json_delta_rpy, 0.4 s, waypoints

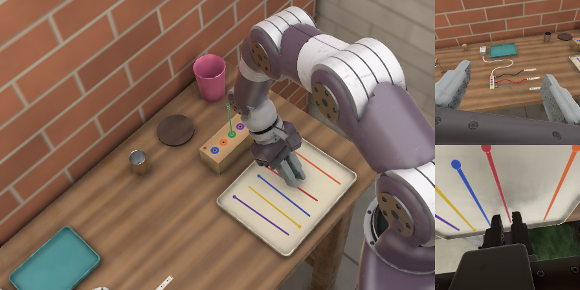R 181 -471 40, -39 36 -85, -67 -74 0, 14. L 336 44 300, 62 -73 -29, -78 -56 -27, 94. Camera 276 134 1098, 5 -55 -83, -100 3 -8

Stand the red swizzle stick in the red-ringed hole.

{"right": {"position": {"x": 0.3, "y": 0.0, "z": -18.2}, "rotation": {"roll": -0.1, "pitch": -0.1, "yaw": 0.0}}, "left": {"position": {"x": 0.1, "y": 0.0, "z": 0.0}}}
